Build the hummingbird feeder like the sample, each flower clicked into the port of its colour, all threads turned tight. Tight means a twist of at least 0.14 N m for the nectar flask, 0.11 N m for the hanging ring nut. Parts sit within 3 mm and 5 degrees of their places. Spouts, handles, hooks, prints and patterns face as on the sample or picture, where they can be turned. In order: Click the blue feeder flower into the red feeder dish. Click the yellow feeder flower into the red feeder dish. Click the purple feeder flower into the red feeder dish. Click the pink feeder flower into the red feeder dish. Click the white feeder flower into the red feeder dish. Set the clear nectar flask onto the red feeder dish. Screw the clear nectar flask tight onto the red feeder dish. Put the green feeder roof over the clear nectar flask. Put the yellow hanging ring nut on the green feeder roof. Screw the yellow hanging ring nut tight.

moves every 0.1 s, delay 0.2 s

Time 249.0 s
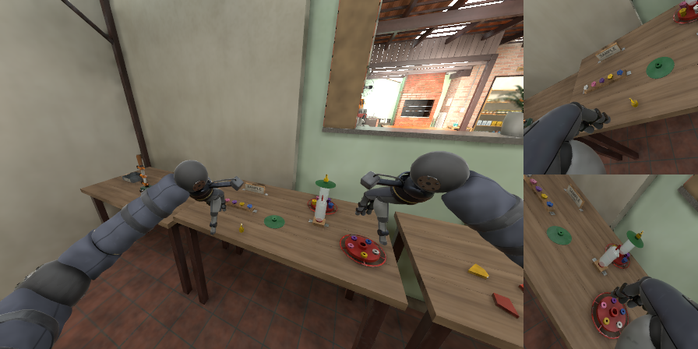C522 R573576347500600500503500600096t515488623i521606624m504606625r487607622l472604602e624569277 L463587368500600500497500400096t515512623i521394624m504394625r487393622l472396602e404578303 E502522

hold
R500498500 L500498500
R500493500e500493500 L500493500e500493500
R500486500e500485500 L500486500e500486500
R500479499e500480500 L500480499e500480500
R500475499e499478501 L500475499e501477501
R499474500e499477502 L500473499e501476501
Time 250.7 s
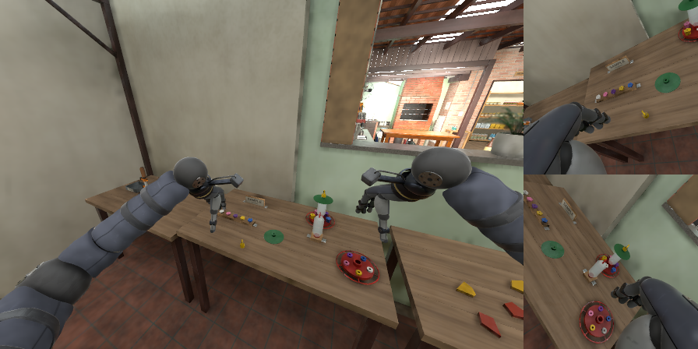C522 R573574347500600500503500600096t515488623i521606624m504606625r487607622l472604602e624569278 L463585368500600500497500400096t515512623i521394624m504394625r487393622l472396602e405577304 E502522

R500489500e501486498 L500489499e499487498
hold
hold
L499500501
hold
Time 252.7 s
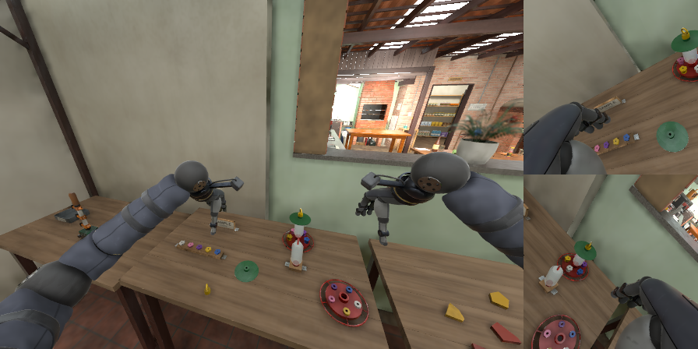C522 R574576347500600500503500600096t515488623i521606624m504606625r487607622l472604602e623570274 L463587368500600500497500400096t515512623i521394624m504394625r487393622l472396602e403578298 E502522

B558498473
B552499475
B546499479
B538499482
R499499498 L499499497 B529499486
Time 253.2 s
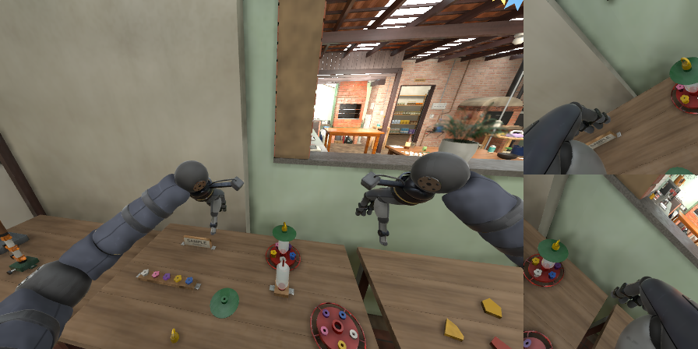C523 R574576347500600500503500600096t515488623i521606624m504606625r487607622l472604602e623570274 L463587368500600500497500400096t515512623i521394624m504394625r487393622l472396602e404578299 E502522

B520499491
L499498496 B510500496
B502500496
B499500487
B500500472
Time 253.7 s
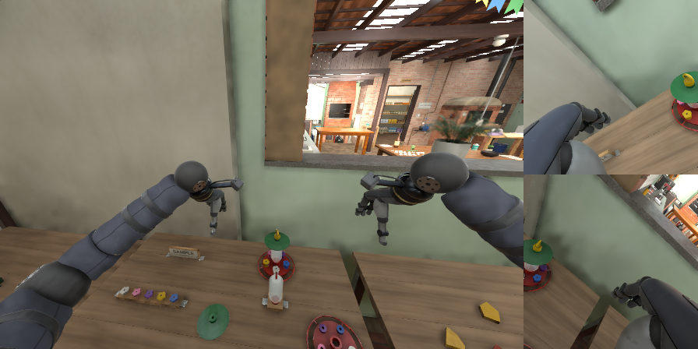C523 R573576347500600500503500600096t515488623i521606624m504606625r487607622l472604602e624570276 L463587367500600500497500400096t515512623i521394624m504394625r487393622l472396602e404578302 E502522

R502500499 L503500500 B500500458
B500500448
R504501500 B500500439
L501499499 B500500432
B500500427
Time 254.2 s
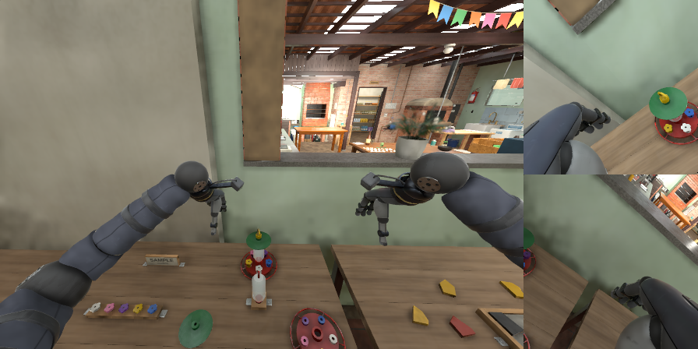C523 R574576347500600500503500600096t515488623i521606624m504606625r487607622l472604602e623570279 L464587368500600500497500400096t515512623i521394624m504394625r487393622l472396602e402578301 E502522

B500500425
L501499500 B500500424
B500500426
B500500430
B500500437
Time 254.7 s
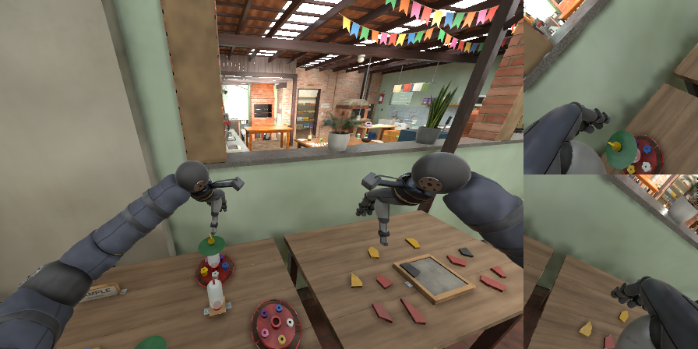C522 R574576347500600500503500600096t515488623i521606624m504606625r487607622l472604602e624570276 L464587368500600500497500400096t515512623i521394624m504394625r487393622l472396602e405578303 E502522

B500500445
L498500499 B500500456
B500500468
R498500501 L497501500 B500500482
B500500493
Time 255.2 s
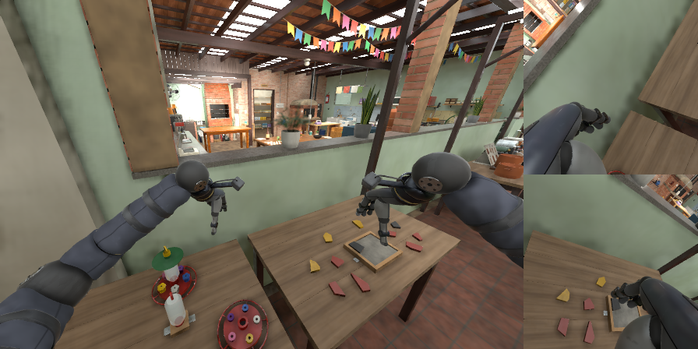C522 R574576347500600500503500600096t515488623i521606624m504606625r487607622l472604602e624570277 L464587368500600500497500400096t515512623i521394624m504394625r487393622l472396602e404578304 E502522

R497499501 L497500500
hold
hold
hold
hold
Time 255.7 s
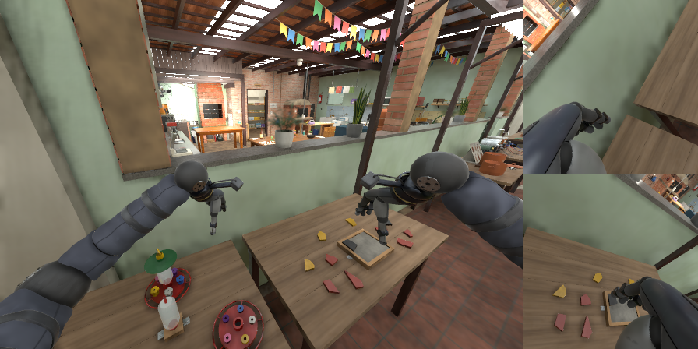C522 R574576348500600500503500600096t515488623i521606624m504606625r487607622l472604602e624570277 L463587368500600500497500400096t515512623i521394624m504394625r487393622l472396602e405578303 E502522

E512509
E538529
E573555
E602577
E616588
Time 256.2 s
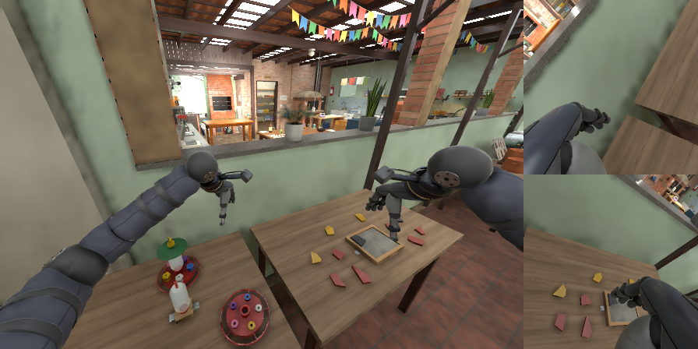C528 R588574338500600500516500599096t515488623i521606624m504606625r487607622l472604602e629567261 L482585372500600500484500401096t515512623i521394624m504394625r487393622l472396602e415576315 E510528

E610584
E586566
E552539
hold
hold
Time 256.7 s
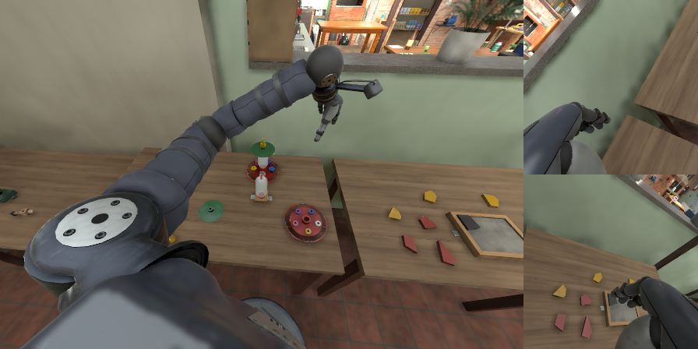C550 R631566286500600500561500579096t515488623i521606624m504606625r487607622l472604602e630559200 L553577367500600500439500420096t515512623i521394624m504394625r487393622l472396602e467568349 E538550

hold
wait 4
Lr500504501
Li501500500m501500500r500524499l501512505
Li502500500m502500500r501557481l504543504
Li502500500r502558455l507562480
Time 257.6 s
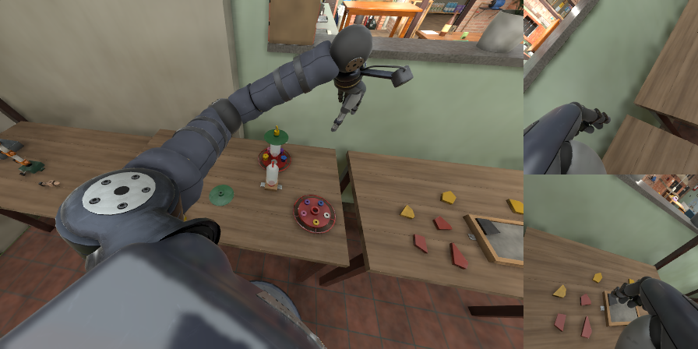C552 R633565280500600500565500576096t515488623i521606624m504606625r487607622l472604602e628559193 L560576365500600500435500424096t515512623i521394624m504394625r488397622l472396603e474567351 E541552

Lr503535451l505548456
Lr501510469l502520458
Ll500501479
Ll501499495
Rt502501500i500501500 Lr500500498l501500498
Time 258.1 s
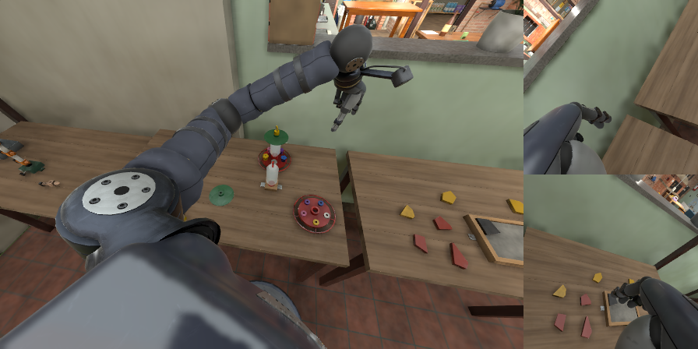C552 R633565280500600500565500576096t515488623i521606624m504606625r487607622l472604602e628559193 L560576365500600500435500424096t515512623i523394624m506394625r490461571l478462564e474567351 E541552

Rt524515503i501509496m500505499r500501500 Ll501500498
Rt552545494i502520490m500517497r499510496l499503498 Lr501500498
Rt556573475i505535476m500530490r498521491l496505496
Rt527587457i505531475m500536481r496525487l491512490 Lr500499499l500499499
Rt491571459i503516485m501527482r496524483l489518483
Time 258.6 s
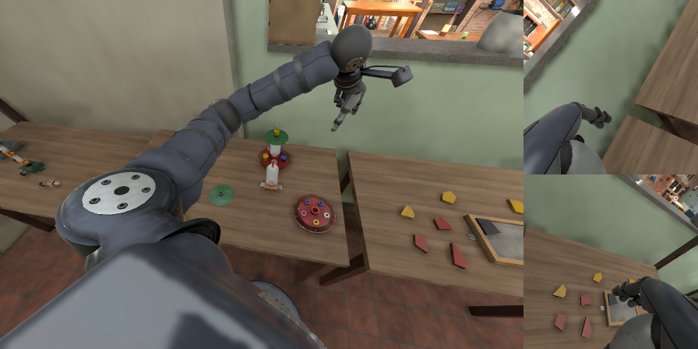C552 R633565280500600500565500576094t544505625i522614621m504614624r487610621l472605602e628559193 L560576365500600500435500424096t515512623i523394624m506394625r490461568l479462561e474567351 E541552

Ri501505494 Lr500499499
Rt486515492i501500500m500503497r499506495l497504496
Rt493502501i501494506m500487510r500497503l499502498
Rt492493510i502487512m500434521r502463520l501486511
Rt486486515i502476518m501397489r505414507l508446515
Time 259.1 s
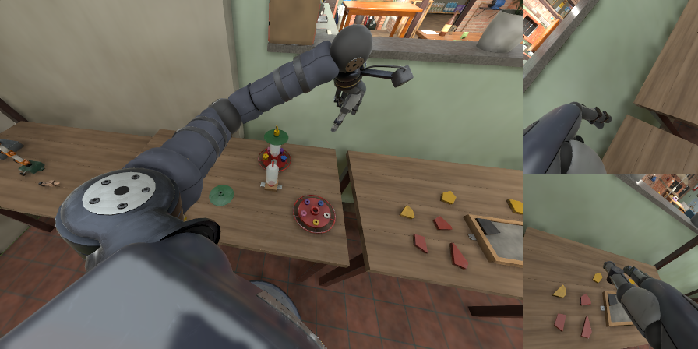C552 R633565280500600500565500576031t561600577i527643598m504650605r483642602l461620589e628559193 L560576365500600500435500424096t515512623i523394624m506394625r490460567l479461560e474567351 E541552

Rt478481514i501476516m501414451r507405462l516420487
Rt480488507i500482510m501460443r505442438l514437455
Rt489494502m500492472r502485453l511477452
Rt497497499i500496502m500499492
Rt498497502m500500495r500501495
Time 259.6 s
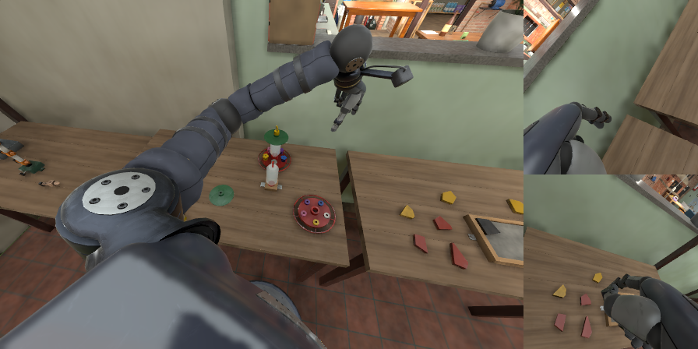C552 R633565280500600500565500576000t537582594i529614620m505541575r490536577l476538579e628559193 L560576365500600500435500424096t515512623i523394624m506394625r490460566l479461560e474567351 E541552

Rt500496502
Rt500498501l500500499 L500501500
Rt500499499 L499503500499500499500
L499505500498501499500e499509498
L499507500497501498500e499513497
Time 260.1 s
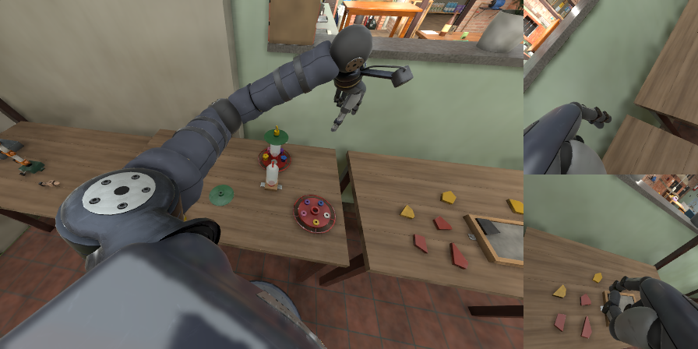C552 R633565280500600500565500576000t533578595i529610622m505540564r490538558l478537555e628559193 L560576365500600500435500424096t515512623i523394624m506394625r490460566l479461560e474567351 E541552

L498510500495501497500e496515497
L497513500495501496500e494518496
L496515501494501496500e493522494
L494517501493501496500e493525492
L492519502493500495500e490527491
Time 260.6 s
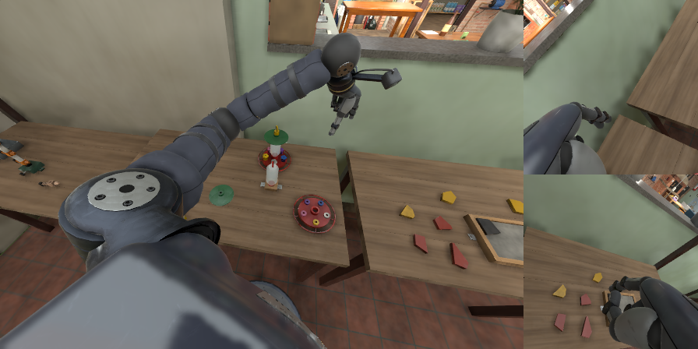C552 R633565280500600500565500576000t533578594i529610622m505540564r490538558l478537554e628559193 L559580365505600493434498425096t515512623i523394624m506394625r490460566l479461560e472574350 E541552

L489522504493499494500e487529489
L486524506492499494500e485531486
L482526508492498494500e484531484
L479528510492497494500e481532482
L474530511493495494500e479532479
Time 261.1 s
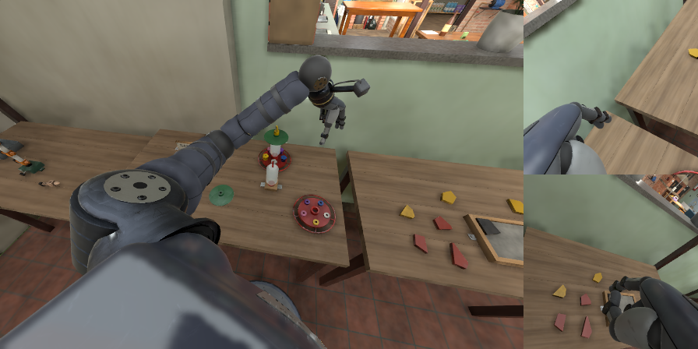C552 R633565280500600500565500576000t533578594i529610622m505540564r490538558l478537554e628559193 L554593366516596478434494425096t515512623i523394624m506394625r490460566l479461560e464592342 E541552

L469532512494494494500e476531476
L464533513494493495500e473529474
L458535514495492496500e472527472
L452536514496490497500e470524469
L447536513497489498500e468521467
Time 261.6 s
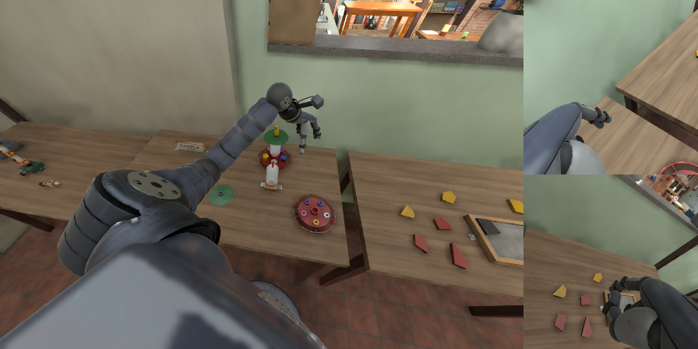C552 R633565280500600500565500576000t533578594i529610622m505540564r490538558l478537554e628559193 L540608371528591470440492420096t515512623i523394624m506394625r490460566l479461560e454606332 E541552

L441535512498489500500e466517467
L436534510499489501500e466514466
L432532509500488502500e465510465
L428529506501488504500e465505465
L426525504502488506500e465501465
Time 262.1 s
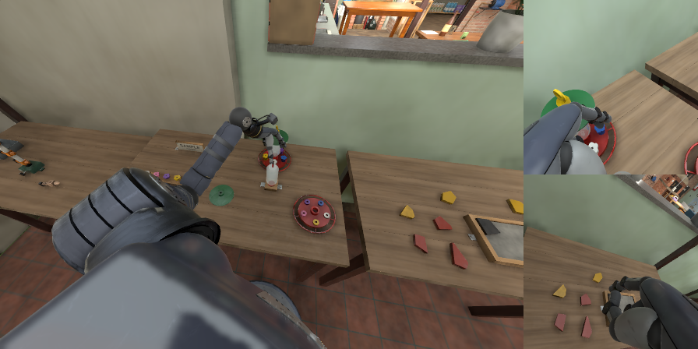C552 R633565280500600500565500576000t533578594i529610622m505540564r490538558l478537554e628559193 L507628378537589472459489410096t515512623i523394624m506394625r490460566l479461560e433618310 E541552

L425520501502489507500e467497466
L425515498503490508500e468494467
L426510497504490509500e469491469
L428506495504491510500e471489471
L431500494504492510500e473487473
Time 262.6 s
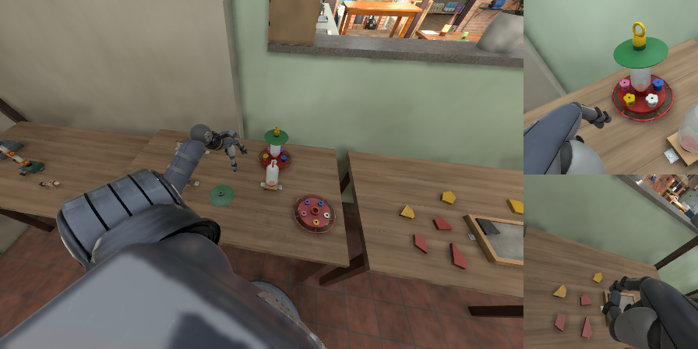C552 R633565280500600500565500576000t533578594i529610622m505540564r490538558l478537554e628559193 L470639379533593482478489403096t515512623i523394624m506394625r490460566l479461560e418617295 E541552

L436496493504493510500e476485476
L442493493504495510500e478485478
L447492492503495510500e480485481
L453490493503496509500e483485483
L460489494503497508500e486486486
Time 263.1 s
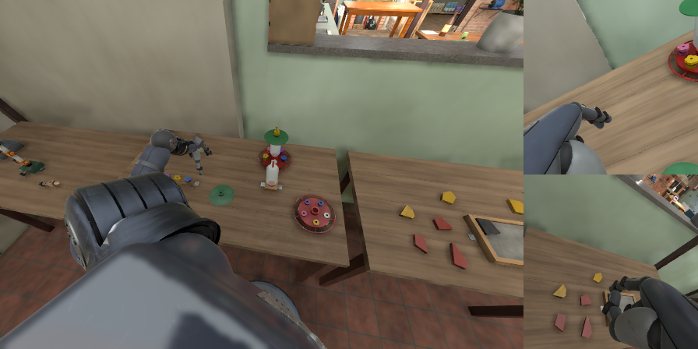C552 R633565280500600500565500576000t533578594i529610622m505540564r490538558l478537554e629559193 L431639376516599494494495400096t515512623i523394624m506394625r490460566l479461560e402608278 E541552

L467489494503497507500e488487488
L473490495502498506500e491490490
L480492496501499505500e493492494
L487495498501499504500e495494496
L493497499
